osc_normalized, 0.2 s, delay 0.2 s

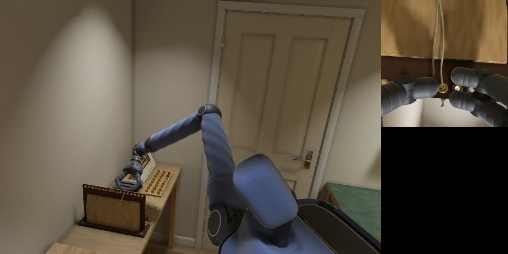R 395 -856 222, 34 73 -59, -91 41 -1, 13, tips 0 -19 158, 15 17 160, -15 17 160. Base. Camera 442 475 1073, -26 -91 -33, -97 25 7

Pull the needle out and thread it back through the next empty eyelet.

[-0.001, -0.012, 0.072, -0.197, 0.089, -0.014, 0.83, 0.000, 0.000, 0.000, 0.000, 0.000, 0.000, 0.000, 0.000, 0.000, 0.000, 0.000, 0.000]
